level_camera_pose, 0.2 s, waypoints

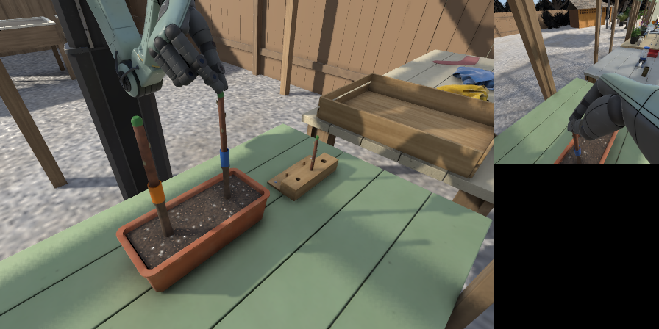R -53 157 440, 56 78 -27, -43 0 -90, 0, tips 20 47 149, 22 61 150, 8 53 84, -13 49 75. Camera 495, 0 60 80, 100 0 0
R487539360556578473457500410000t500500500i500500500m500500500r500500500

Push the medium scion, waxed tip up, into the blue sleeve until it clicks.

R485535360556578473457500410000t500497499i499506500m500500503r500500502
